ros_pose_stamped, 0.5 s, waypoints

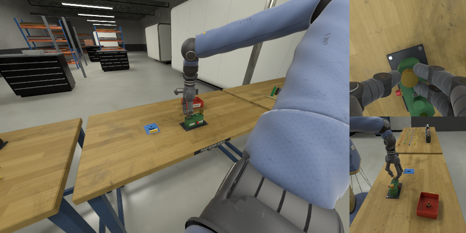R 504 -602 101, 0 -1 -100, 75 -66 1, 19, tips 0 -22 176, 15 18 178, -15 21 178. Camera 115 -73 478, 59 -62 -52, -73 -69 0
pose: {position: {x: 0.5036, y: -0.6018, z: 0.1010}, orientation: {x: 0.912, y: 0.411, z: 0.000, w: 0.006}}
gripper: {position: 0.0188}
thumb: {thumb_x: 0.0000, thumb_y: -0.0220, thumb_z: 0.1759}
index: {index_x: 0.0152, index_y: 0.0177, index_z: 0.1776}
middle: {middle_x: -0.0152, middle_y: 0.0210, middle_z: 0.1782}

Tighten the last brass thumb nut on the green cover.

pose: {position: {x: 0.5027, y: -0.6026, z: 0.1011}, orientation: {x: 0.913, y: 0.409, z: -0.001, w: 0.006}}
gripper: {position: 0.0620}
thumb: {thumb_x: 0.0000, thumb_y: -0.0422, thumb_z: 0.1769}
index: {index_x: 0.0152, index_y: 0.0432, index_z: 0.1777}
middle: {middle_x: -0.0152, middle_y: 0.0415, middle_z: 0.1781}
